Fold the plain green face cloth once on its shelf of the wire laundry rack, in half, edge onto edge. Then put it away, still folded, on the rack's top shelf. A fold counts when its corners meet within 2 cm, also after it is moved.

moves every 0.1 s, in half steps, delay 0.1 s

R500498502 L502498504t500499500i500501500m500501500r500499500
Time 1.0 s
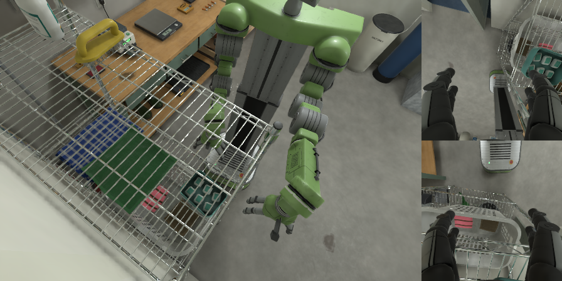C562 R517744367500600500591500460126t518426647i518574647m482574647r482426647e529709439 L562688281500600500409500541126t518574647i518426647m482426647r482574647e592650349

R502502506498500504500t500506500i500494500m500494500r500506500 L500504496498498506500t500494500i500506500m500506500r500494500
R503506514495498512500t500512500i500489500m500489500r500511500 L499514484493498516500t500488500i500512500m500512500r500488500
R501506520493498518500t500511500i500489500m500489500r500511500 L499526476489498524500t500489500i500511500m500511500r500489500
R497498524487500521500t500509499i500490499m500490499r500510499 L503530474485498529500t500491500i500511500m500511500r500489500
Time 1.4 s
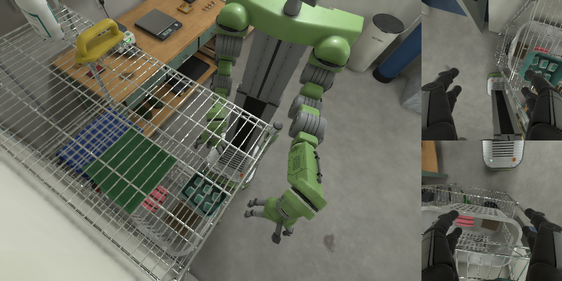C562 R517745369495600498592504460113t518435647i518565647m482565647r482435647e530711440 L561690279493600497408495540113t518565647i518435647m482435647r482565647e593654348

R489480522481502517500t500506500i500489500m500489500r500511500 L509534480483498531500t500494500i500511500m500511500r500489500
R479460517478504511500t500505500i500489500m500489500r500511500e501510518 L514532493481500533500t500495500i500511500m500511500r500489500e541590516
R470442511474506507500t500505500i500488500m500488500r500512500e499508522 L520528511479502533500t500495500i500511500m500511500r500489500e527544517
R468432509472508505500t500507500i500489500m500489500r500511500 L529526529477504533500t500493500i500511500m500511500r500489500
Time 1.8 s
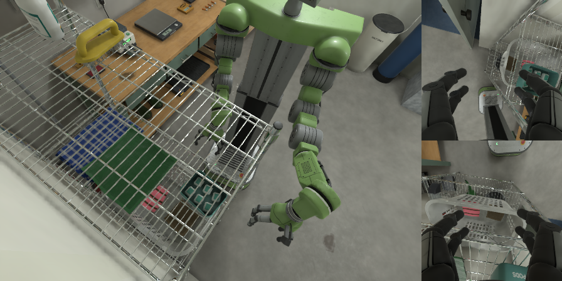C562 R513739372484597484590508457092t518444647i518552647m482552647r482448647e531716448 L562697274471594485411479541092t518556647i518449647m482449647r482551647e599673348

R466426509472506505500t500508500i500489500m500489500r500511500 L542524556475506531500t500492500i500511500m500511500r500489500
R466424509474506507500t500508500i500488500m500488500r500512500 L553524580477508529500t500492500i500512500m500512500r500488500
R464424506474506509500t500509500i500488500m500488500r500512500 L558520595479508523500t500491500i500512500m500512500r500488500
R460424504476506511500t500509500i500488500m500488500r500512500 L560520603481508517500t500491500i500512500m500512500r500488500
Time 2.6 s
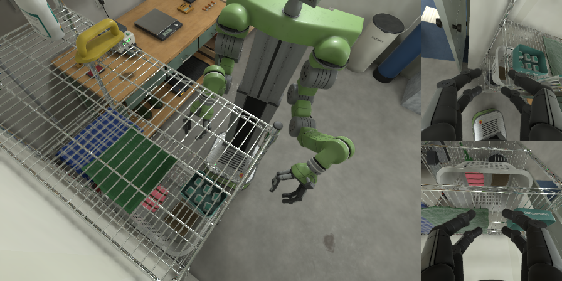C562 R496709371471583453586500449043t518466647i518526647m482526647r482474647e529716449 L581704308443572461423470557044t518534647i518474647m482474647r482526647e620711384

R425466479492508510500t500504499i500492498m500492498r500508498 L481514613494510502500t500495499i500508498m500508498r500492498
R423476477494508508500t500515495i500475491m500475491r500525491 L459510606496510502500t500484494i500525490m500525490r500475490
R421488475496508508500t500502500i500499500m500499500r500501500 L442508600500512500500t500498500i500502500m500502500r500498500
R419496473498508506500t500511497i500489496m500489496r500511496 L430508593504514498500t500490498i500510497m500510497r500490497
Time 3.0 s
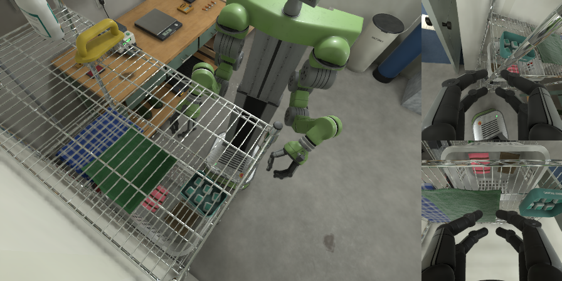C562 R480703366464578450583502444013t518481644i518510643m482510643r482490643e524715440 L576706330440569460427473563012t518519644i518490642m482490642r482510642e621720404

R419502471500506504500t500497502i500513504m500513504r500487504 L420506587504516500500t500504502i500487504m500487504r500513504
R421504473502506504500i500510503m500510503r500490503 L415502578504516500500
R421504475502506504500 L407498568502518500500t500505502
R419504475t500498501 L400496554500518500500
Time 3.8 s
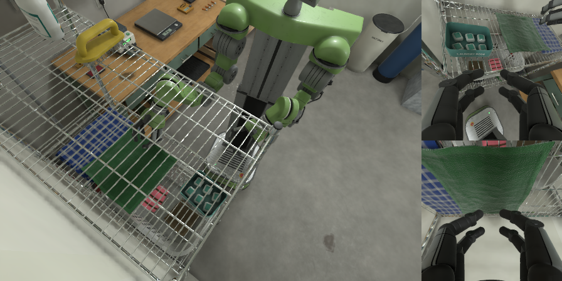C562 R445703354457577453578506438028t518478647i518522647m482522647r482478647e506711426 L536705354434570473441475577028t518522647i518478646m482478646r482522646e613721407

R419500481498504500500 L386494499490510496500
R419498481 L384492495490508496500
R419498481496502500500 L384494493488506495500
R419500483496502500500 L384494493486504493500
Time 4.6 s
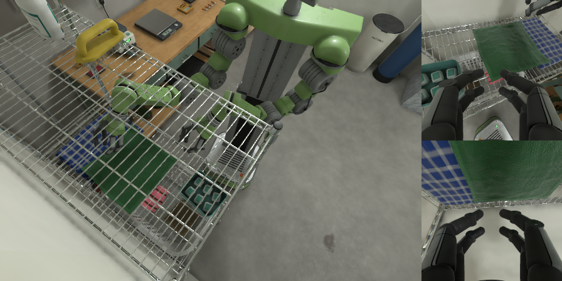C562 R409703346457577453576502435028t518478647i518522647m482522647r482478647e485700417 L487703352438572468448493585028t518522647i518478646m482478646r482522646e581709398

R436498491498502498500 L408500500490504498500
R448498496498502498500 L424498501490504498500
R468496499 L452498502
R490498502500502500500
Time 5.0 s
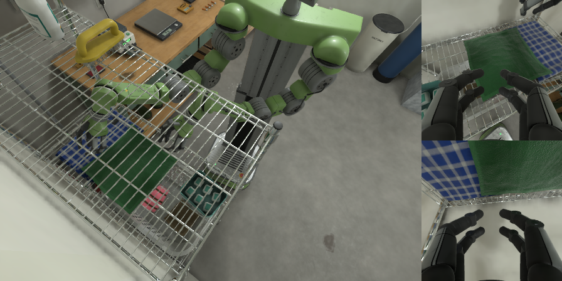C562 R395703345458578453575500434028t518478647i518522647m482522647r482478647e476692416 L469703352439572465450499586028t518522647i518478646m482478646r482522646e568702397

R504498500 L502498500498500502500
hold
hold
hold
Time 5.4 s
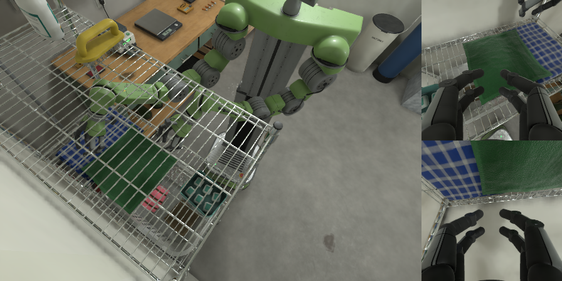C562 R394703344458578453574500433028t518478647i518522647m482522647r482478647e475691415 L468703352439571464450500586028t518522647i518478646m482478646r482522646e567701398

hold
R504498502 L502500502
hold
R506496502
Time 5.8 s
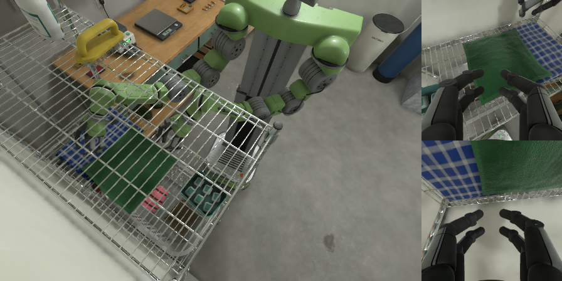C562 R394704344458578453574500433028t518478647i518522647m482522647r482478647e475691415 L467704352439571464450500586028t518522647i518478646m482478646r482522646e567701398

hold
hold
R504500502
R504508502e498508500 L504508502e498508498
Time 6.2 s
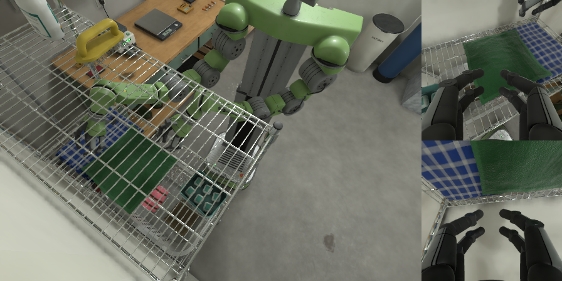C562 R394703345458578453574500433028t518478647i518522647m482522647r482478647e475691415 L468703352439571464450500586028t518522647i518478646m482478646r482522646e567701398

R502524502e498524498 L504524502e498524498
R504540502e498540500 L504542502e498540498
R504550500e500548500 L502550500e498546498
R504552500e500548500 L502552500e498548498
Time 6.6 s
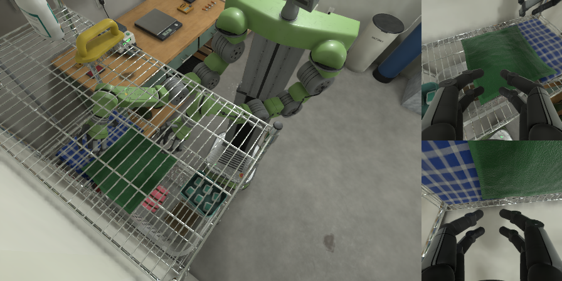C562 R394710345458578453574500433028t518478647i518522647m482522647r482478647e475696415 L468710352439571464450500586028t518522647i518478646m482478646r482522646e567706398

R504546500e498546500 L504546500e498546498
R504542502e498544500 L506544502e498544498
R504538502e498540500 L504540502e498540498
R504528502e496534498 L504530502e494534498
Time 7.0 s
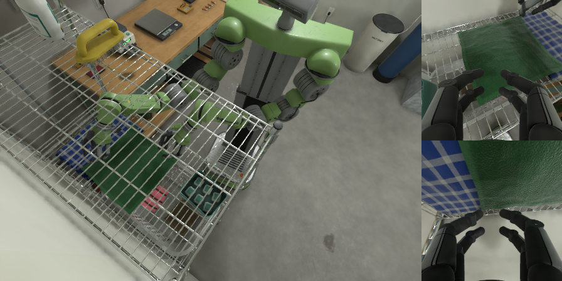C562 R394720344458578453574500433028t518478647i518522647m482522647r482478647e476706415 L468720352439571464450500586028t518522647i518478646m482478646r482522646e567716398

R504512502e496520498 Le492520496
hold
hold
hold
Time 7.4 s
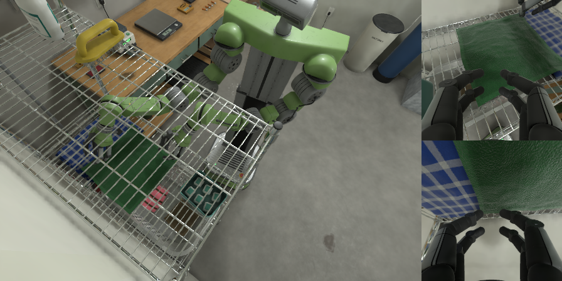C562 R394723344458578453574500433028t518478647i518522647m482522647r482478647e475711415 L468723352439571464450500586028t518522647i518478646m482478646r482522646e567721397

hold
L500516496
L496532492
L494540490
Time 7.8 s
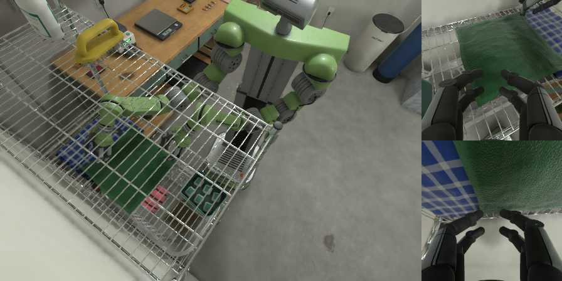C562 R394723345458578453574500433028t518478647i518522647m482522647r482478647e475711415 L467725351439571464450500586028t518522647i518478646m482478646r482522646e567721397

L496538490
L498534492
L498526494
L500514498
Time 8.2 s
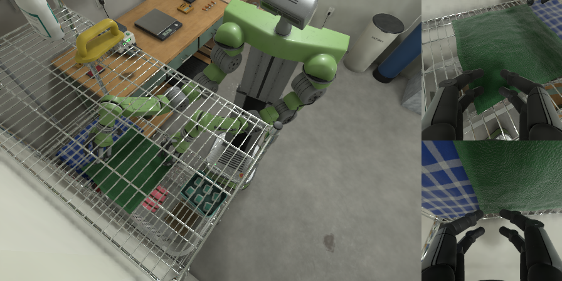C562 R394723344458578453574500433028t518478647i518522647m482522647r482478647e475711415 L466733349439571464450500586028t518522647i518478646m482478646r482522646e568725397

hold
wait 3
L504496502
hold
hold
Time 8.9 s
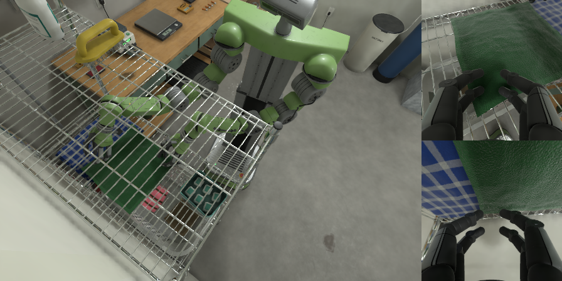C562 R394723345458578453574500433028t518478647i518522647m482522647r482478647e475711415 L466734349439571464450500586028t518522647i518478646m482478646r482522646e568726397

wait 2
L504500502
L504502502
L504504502
L504504500
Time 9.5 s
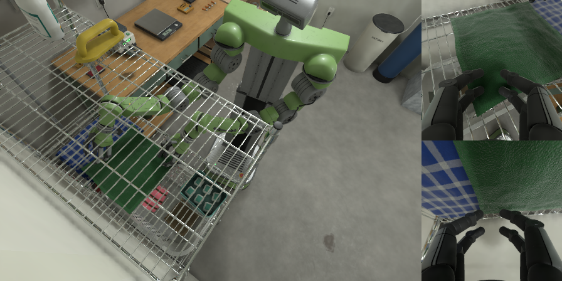C562 R394723345458578453574500433028t518478647i518522647m482522647r482478647e475711415 L466735349439571464450500586028t518522647i518478646m482478646r482522646e568726397

L504504500
L506506502
L512506503r500500501
L520506503m500499501
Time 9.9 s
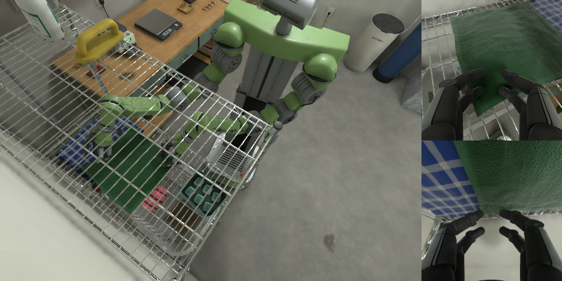C562 R394723345458578453574500433028t518478647i518522647m482522647r482478647e475711415 L466735349439570464450500586028t518522647i518478646m482478646r482522646e568726397

L526506503
L530506503
L534506505
L538506506
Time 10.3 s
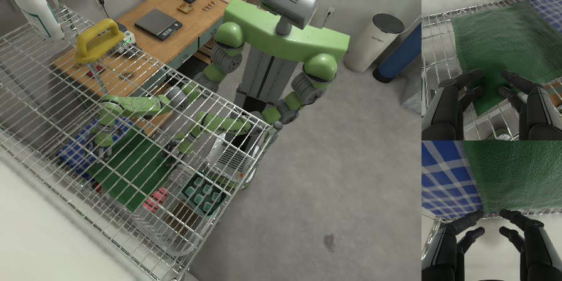C562 R394723345458578453574500433028t518478647i518522647m482522647r482478647e475711415 L471735350438570464450500586028t518522647i518478646m482478647r482522647e571729398

L542506506
L542508506r500501500
L542508506
L542508506
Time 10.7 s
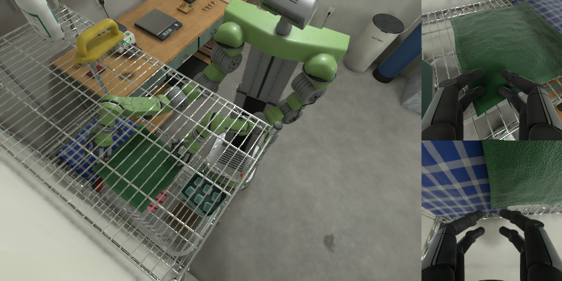C562 R394723345458578453574500433028t518478647i518522647m482522647r482478647e475711415 L478735351438570464450500586028t518522647i518478646m482478647r482522647e577732399

L540508506
L536508506m500498501
L532506503
L526506503
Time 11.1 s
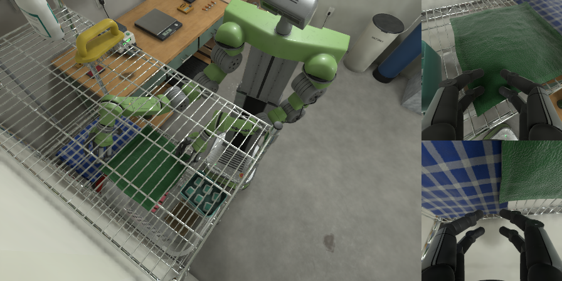C562 R394723345458578453574500433028t518478647i518522647m482522647r482478647e475711415 L485735352438570464450500586028t518522647i518478646m482479647r482522647e582735400

L520506503
L514506503
hold
hold
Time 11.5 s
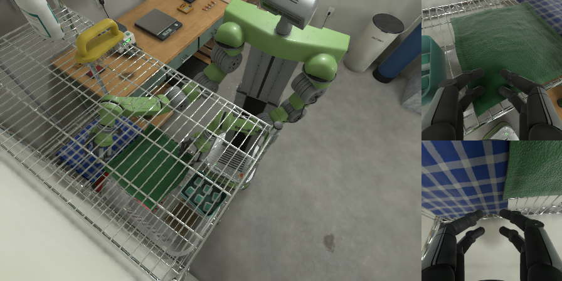C562 R394723345458578453574500433028t518478647i518522647m482522647r482478647e475711415 L488735352438570464450500586028t518522647i518478646m482478647r482522647e584736401

L504506500m500498500
hold
R506498500 L502494498
R510500498500498500500 L498472492
R514500495 L487450477500496502500
R518500495500498500500 L474440461498492504500m500501500r500499500
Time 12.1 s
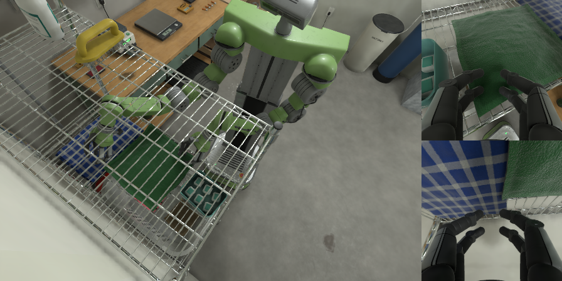C562 R395724344458578453575500434028t518478647i518522647m482522647r482478647e476711415 L488732351439571464449500586028t518522647i518478646m482477647r482523647e583734400

R520500493500498500500 L460446442496490506500m500501500
R522500493500496500500 L451454428496488506500
R524498491 L445466418496486506500
R524500491500496500500 L442480413494484508500
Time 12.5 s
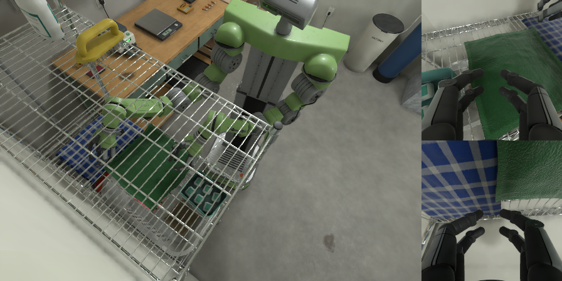C562 R399724342459578452576500435028t518478647i518522647m482522647r482478647e477712415 L478721337440568458443500582028t518522647i518478646m482478647r482522647e573725394

R524500491500496500500 L442494411494484510500
R526500493498496500500 L442502411494484510500
R526500493500496500500 L444510416494484508500
R522500493500496500500 L447516424494486508500
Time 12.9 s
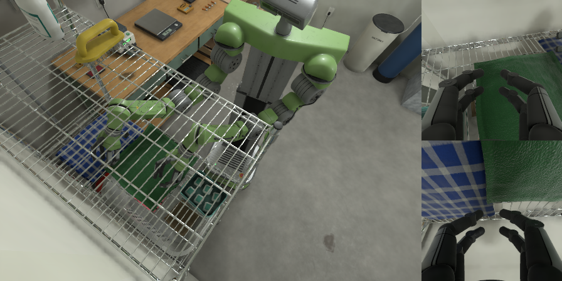C562 R404725340460578451578500437028t518478647i518522647m482522647r482478647e480714414 L465721318442564449434500575028t518522647i518478646m482478647r482522647e564716386

R518498495 L455520432494488506500
R516500497500498500500 L464522444494490506500
R514498497 L477516465
L493508486498498504500
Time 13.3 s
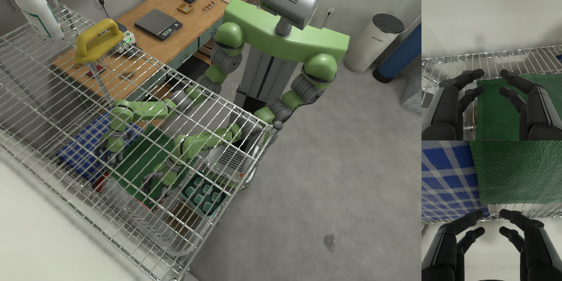C562 R407725339461578450579500439028t518478647i518522647m482522647r482478647e481716414 L456725305445560442428500569028t518522647i518478646m482478647r482522647e556706380

hold
hold
hold
hold
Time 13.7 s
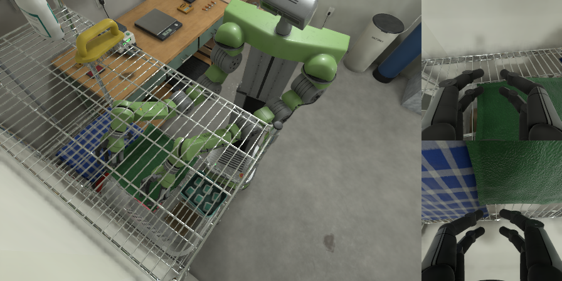C562 R407725339461578450579500439028t518478647i518522647m482522647r482478647e482716414 L455725303445559442427500569028t518522647i518478646m482478647r482522647e555705379

R502498502
hold
R504496502
hold
hold
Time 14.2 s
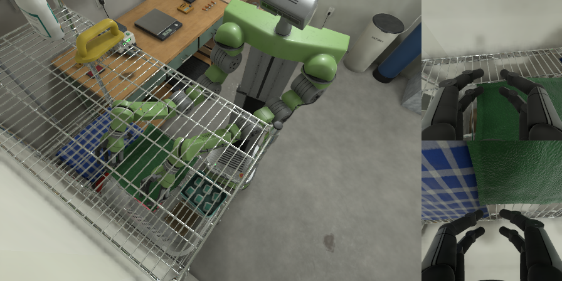C562 R407725339461578450579500439028t518478647i518522647m482522647r482478647e481716414 L455726303445559442428500569028t518522647i518478646m482478647r482522647e555705379

hold
R498520490 L500518490500498500500
R495540480 L497536478
R493548478 L495540474500498500500
R497538480 L497532478
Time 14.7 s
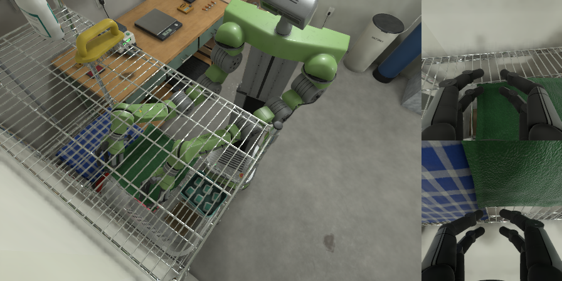C562 R406729337461578450579500439028t518478647i518522647m482522647r482478647e481717413 L454729301445560441427500568028t518522647i518478646m482478647r482522647e555703378

R500522490 L500518490
R504504498 L504504500498500502500
hold
L508496504
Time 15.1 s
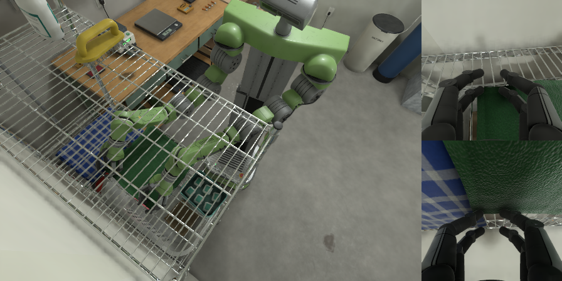C562 R405734334461578450579500439028t518478647i518522647m482522647r482478647e482718412 L453734298445559441426500568028t518522647i518478646m482478647r482522647e554701376

hold
hold
hold
hold
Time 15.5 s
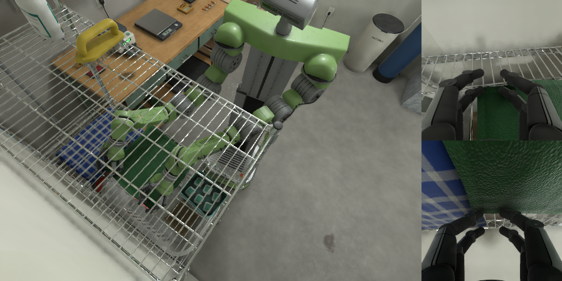C562 R405734334461578450579500439028t518478647i518522647m482522647r482478647e482718412 L453734298445559440427500568028t518522647i518478646m482478647r482522647e554702376

hold
hold
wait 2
R504502502 L506502502
R504506502 L506506500
